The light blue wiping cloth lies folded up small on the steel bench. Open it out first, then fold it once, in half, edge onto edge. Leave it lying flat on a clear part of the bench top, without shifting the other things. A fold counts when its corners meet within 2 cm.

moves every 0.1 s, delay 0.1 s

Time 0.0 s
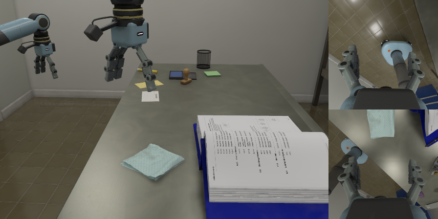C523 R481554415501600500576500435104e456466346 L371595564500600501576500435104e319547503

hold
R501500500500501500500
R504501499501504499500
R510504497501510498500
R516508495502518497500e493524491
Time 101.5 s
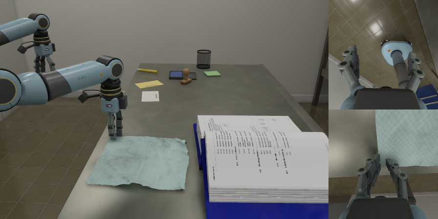C523 R459615464500600500492500400015e405554405 L371595564500600501576500435104e319547503

hold
R500501500500500501492
R500502500500500501492
R500502500500500500493
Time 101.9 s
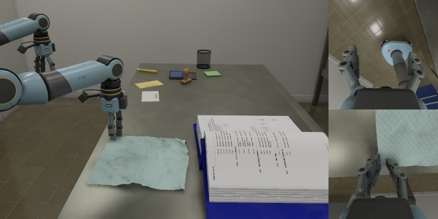C523 R459615465500600500492500400010e405554405 L371595564500600501576500435104e319547503

hold
R499501500500500500495
R499500499
R499493499
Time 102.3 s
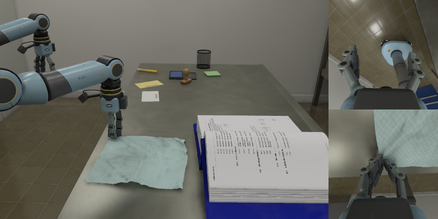C523 R459615465500600500492500400001e406553405 L371595564500600501576500435104e319547503

R500486498
R500480497
R500479496
R500486497
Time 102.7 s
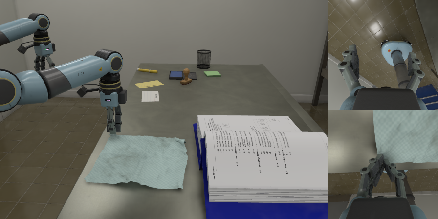C523 R459609464500600500492500400000e405554404 L371595564500600501576500435104e319547503

hold
hold
hold
R501503501500500500522
R503507501
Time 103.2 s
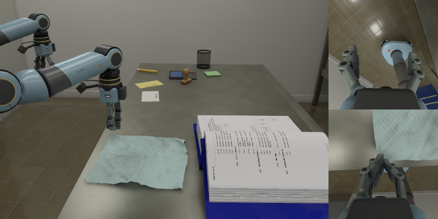C523 R459607463500600500492500400000e406554403 L371595564500600501576500435104e319547503

R504509502
R504509502
R503509501
R501509500
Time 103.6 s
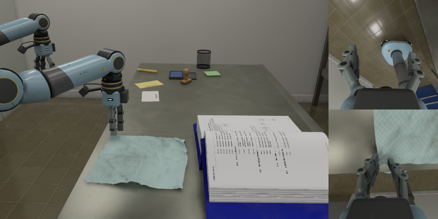C523 R461611464500600500492500400022e407553405 L371595564500600501576500435104e319547503

R500510499
R500511499
R500507500
hold
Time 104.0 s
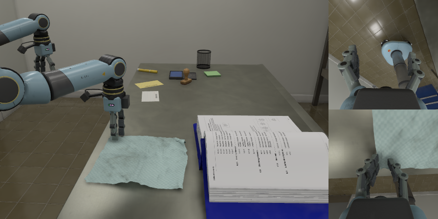C523 R461615464500600500492500400022e407553405 L371595564500600501576500435104e319547503

hold
hold
R499501499500500500490
R499502499500500500490
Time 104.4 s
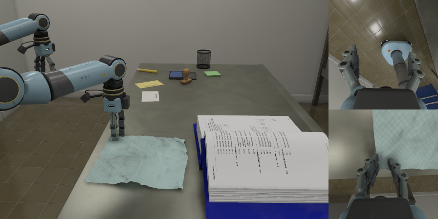C523 R461615464500600500492500400022e407553405 L371595564500600501576500435104e319547503

R500502500501500500490
R500502500501500500494
R500502499500500500494
hold
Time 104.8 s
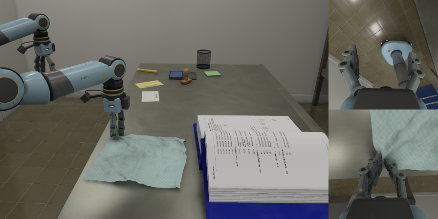C523 R461615464500600500492500400004e407553405 L371595564500600501576500435104e319547503

hold
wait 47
R499498499
R499491498
R500483498500500500495
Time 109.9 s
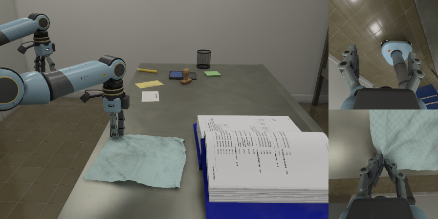C523 R461614464500600500492500400003e407553404 L371595564500600501576500435104e319547503

R500479497
R500483497
hold
R500498500
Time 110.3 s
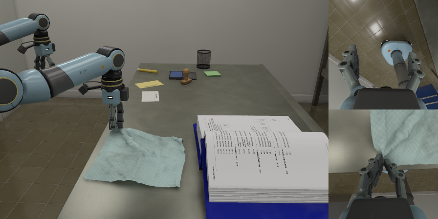C523 R461608463500600500492500400002e407553403 L371595564500600501576500435104e319547503

hold
hold
hold
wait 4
R498485489502504500500
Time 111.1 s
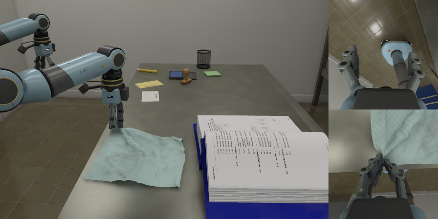C523 R461607463500600500492500400002e407553403 L371595564500600501576500435104e319547503

R496470477503508500500
R494467466506507499500
R493471459509503499500
R492480454513501498500
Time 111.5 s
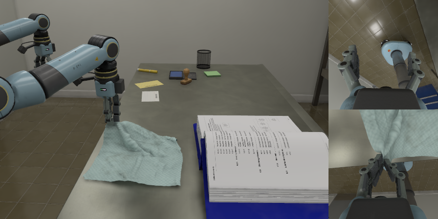C523 R459597453502600507484507402002e408554391 L371595564500600500576500435104e319547503

R491489451515500498500
R490501451517500498500
R490510453518499498500
R490520457517499498500
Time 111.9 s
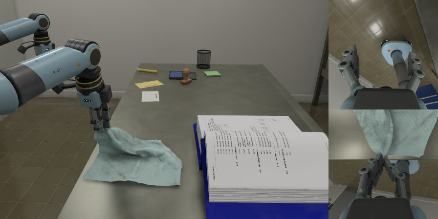C523 R456594433507596528484529406002e415539350 L371595563500600500576500435104e319547503

R491529462515500499500
R493538467512500499500
R495541473509500498500
R497527484
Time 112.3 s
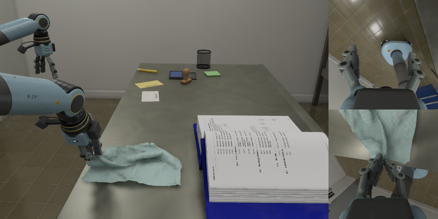C523 R452608418508588547486548413002e416519329 L371595564500600500576500435104e319547503

R499510494
hold
L500500501
R499499500
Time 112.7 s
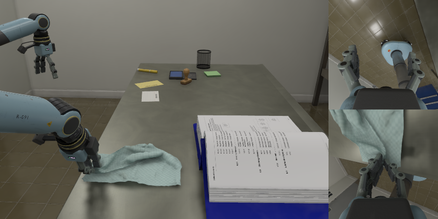C523 R452612415509587549486550414002e411521329 L371595564500600501576500435104e319547503

hold
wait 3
R500500499
hold
hold
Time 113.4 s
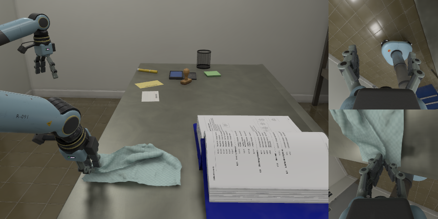C523 R452612415509587549486550414002e411521329 L371595564500600501576500435104e319547503

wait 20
R499501495
R499502490
R499501491
R500500496
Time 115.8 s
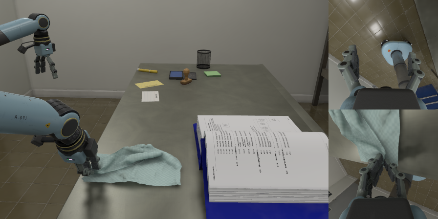C523 R452613413509587549486550414002e412519327 L371595564500600501576500435104e319547503

hold
hold
R500500500500501500520
hold
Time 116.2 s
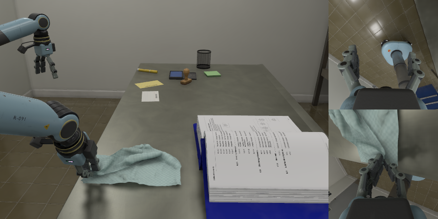C523 R452613412509587549486550414002e412519327 L371595564500600501576500435104e319547503

hold
hold
hold
hold
R499495496
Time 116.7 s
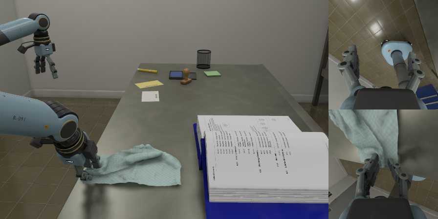C523 R452613412509587549486550415023e411519327 L371595564500600501576500435104e319547503

R498486489
R499477487500499500500
R502473492498498500500
R508474505495496500500
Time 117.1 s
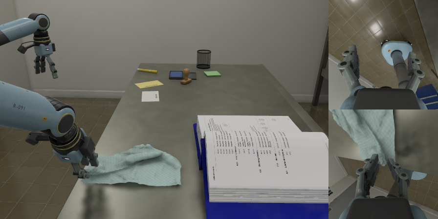C523 R451608409509587549486550414023e419508324 L371595564500600501576500435104e319547503

R516479520492493500500
R524484530489491500500 L500500500
R528488535487490499500
R529490537486489499500
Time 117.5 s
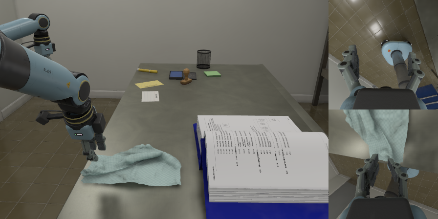C523 R458599415505592539494540408023e429506328 L371595564500600501576500435104e319547503

R529491538486489500500
R530490539486489500500
R530490538486489499500
R530490538485489499500
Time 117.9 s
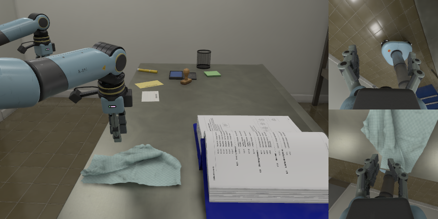C523 R471594431500598521510521403023e425534352 L371595564500600501576500435104e319547503

R530491537485489499500
R523492529488492499500
R511496514494496498500
hold
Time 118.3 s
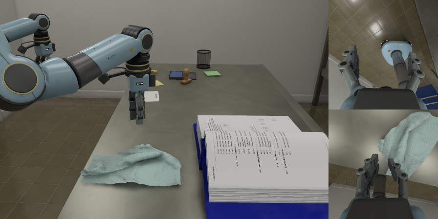C523 R482590446498600502524502403023e429544387 L371595564500600501576500435104e319547503

hold
hold
hold
hold
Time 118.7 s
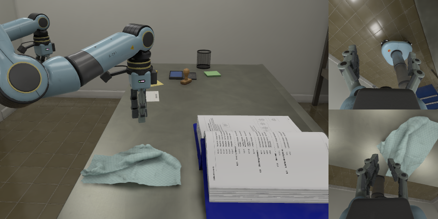C523 R483590446500600500525500403023e429544388 L371595564500600501576500435104e319547503

R500501500
hold
hold
hold
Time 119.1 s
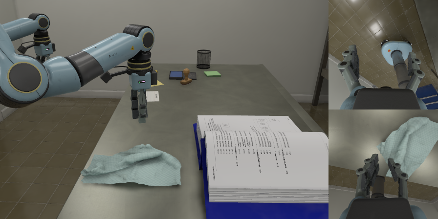C523 R483590446500600500525500403023e429545389 L371595564500600501576500435104e319547503

R500517504500502500506
R501535508500504500500
R501542510500505500500
R501539510500505500500
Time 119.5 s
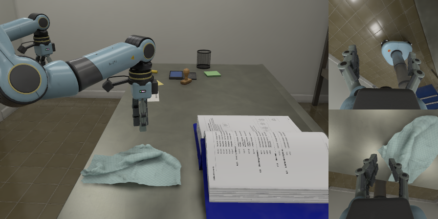C523 R484600449500600500522500402029e427546392 L371595564500600501576500435104e319547503

R500532507500504500500
R500525504
R500519502500501499500
R500514500
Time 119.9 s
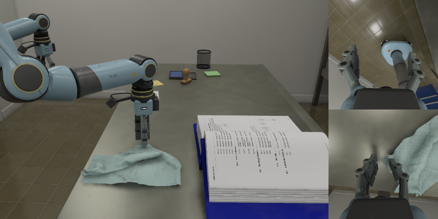C523 R484613452499600500517500402029e425547398 L371595564500600501576500435104e319547503

R500507500
R499502500
hold
hold
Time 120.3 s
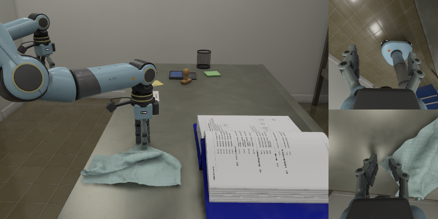C523 R484615452500600500517500401028e424547400 L371595564500600501576500435104e319547503

R499502500501500500471
hold
hold
R500503500500500501500
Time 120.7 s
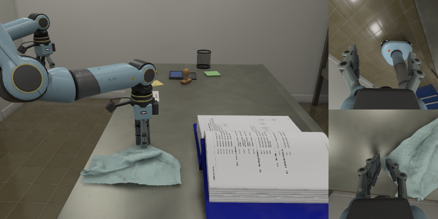C523 R484615452500600500517500401002e424547399 L371595564500600501576500435104e319547503

hold
R499502500
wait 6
R499501499
R500495498
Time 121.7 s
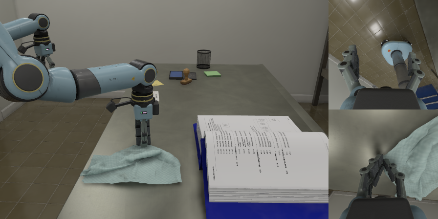C523 R484615452500600500517500401000e425547400 L371595564500600501576500435104e319547503

R501488497
R501482497
R501483496
R500489497
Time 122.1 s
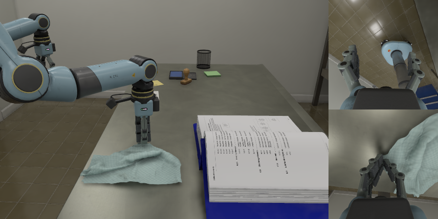C523 R484611451500600500517500401000e425547397 L371595564500600501576500435104e319547503

hold
hold
hold
hold
hold
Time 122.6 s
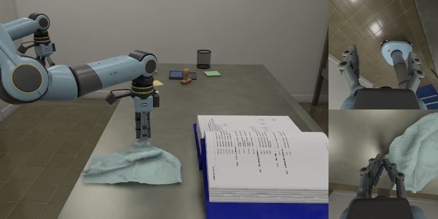C523 R485608450500600500517500401000e425546396 L371595564500600501576500435104e319547503

R500499500
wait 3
R506485489501498501500
R513471479503495501500
R518468470505493502500
R519474466505492503500
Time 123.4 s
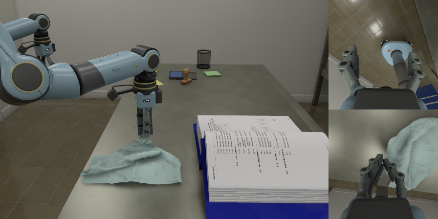C523 R488601445499600503521503402000e431543387 L371595564500600500576500435104e319547503

R521481464506492503500
R522489463506491503500
R522497461507490503500
R522504461507490503500
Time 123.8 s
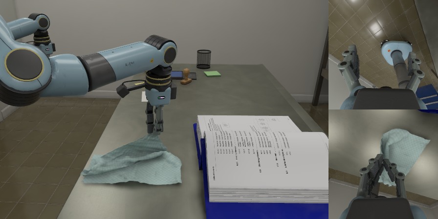C523 R496594431494599510532511406000e437536374 L371595564500600500576500435104e319547503

R522512462507491502500
R520518465507491501500
R517523470506492501500
R514526476505494501500
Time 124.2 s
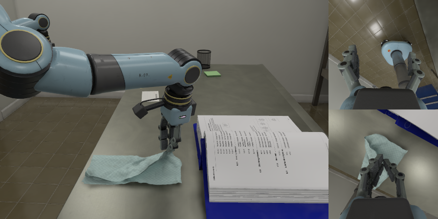C523 R505599415488597520544523413000e442529367 L371595564500600501576500435104e319547503

R511529482503496500500
R507528487501497499500
R503517493500498499500
R501505498
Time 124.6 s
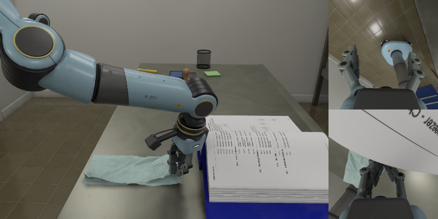C523 R510611407486596524550528418000e445528373 L371595564500600501576500435104e319547503

hold
hold
R500503498
R501505495
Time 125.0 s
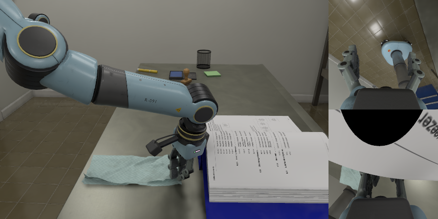C523 R510612406486596524551528418000e445528375 L371595564500600501576500435104e319547503

hold
hold
hold
R500500499500500500517
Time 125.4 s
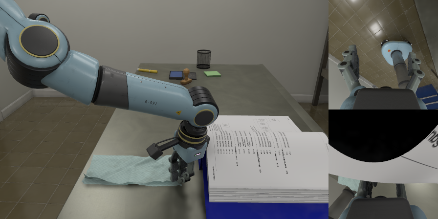C523 R510613405486596524551528418000e446528375 L371595564500600501576500435104e319547503

hold
hold
hold
hold
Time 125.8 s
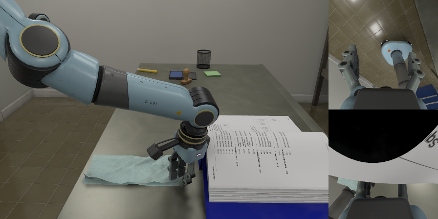C523 R510614405486596524551528418018e446528376 L371595564500600501576500435104e319547503

hold
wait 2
R500493499
R501482496
R499473496500501500500
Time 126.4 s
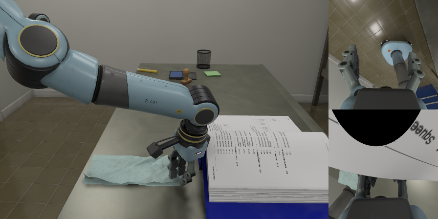C523 R511610404486596524551527418018e446528373 L371595564500600500576500435104e319547503

R492468501499502500500
R481470508498504500500
R470476514497508500500
R462482517495512499500
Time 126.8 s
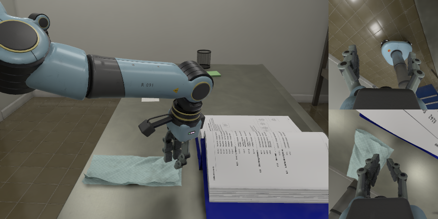C523 R506599406488597522547525415018e443525362 L371595564500600500576500435104e319547503

R457486519494515499500
R455488520493516499500
R455489520493517499500
R455490520493517499500
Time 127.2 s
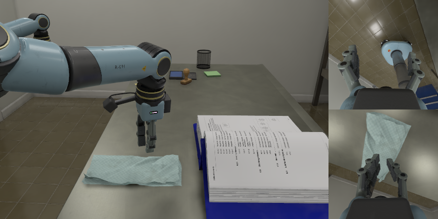C523 R485593415496599513525513404018e435524349 L371595564500600501576500435104e319547503

R455490520493517500500
R455489519493517499500
R456489519492517499500
R466492515494514499500
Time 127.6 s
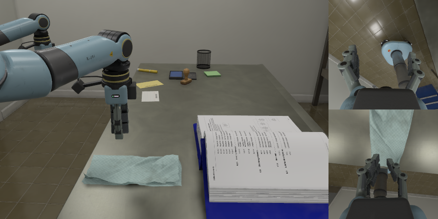C523 R469589422500600504503504400018e429530350 L371595564500600501576500435104e319547503

R483496509497507500500
hold
hold
R500500499
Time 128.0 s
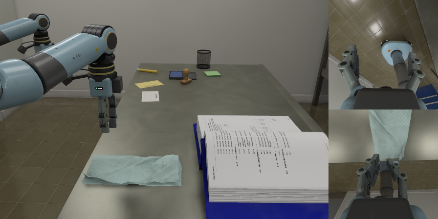C523 R462588426500600500494500400018e423538356 L371595564500600501576500435104e319547503

R494509495500500500482
R486525487
R480537481
R478541479
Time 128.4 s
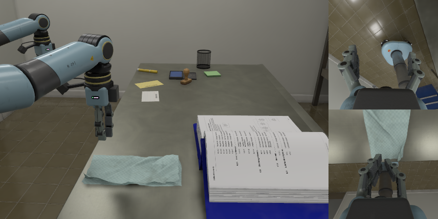C523 R459595422500600500494500400001e420539354 L371595564500600500576500435104e319547503

R481539481
R486533485
R491525488
R496516489
